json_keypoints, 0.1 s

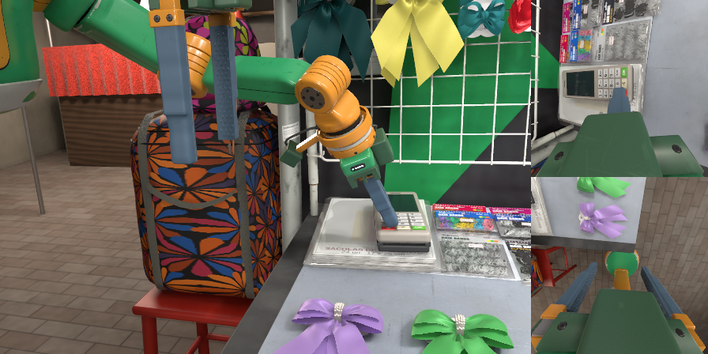R 324 60 979, 0 0 -100, 0 -100 0, 80. L 452 369 802, 32 41 -86, 19 -91 -36, 0. Camera 494 -318 1054, -30 92 -26, 95 29 -6
{"right": {"points": [323.9, 59.9, 1099.0, 323.7, 109.7, 979.0, 323.7, 9.7, 979.1]}, "left": {"points": [413.7, 320.7, 905.0, 453.5, 360.3, 798.5, 449.7, 378.6, 805.7]}}

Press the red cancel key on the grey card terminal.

{"right": {"points": [324.3, 60.4, 1099.1, 324.2, 110.3, 979.0, 324.2, 10.3, 979.1]}, "left": {"points": [414.6, 320.8, 903.8, 454.2, 360.1, 797.0, 450.3, 378.7, 804.4]}}
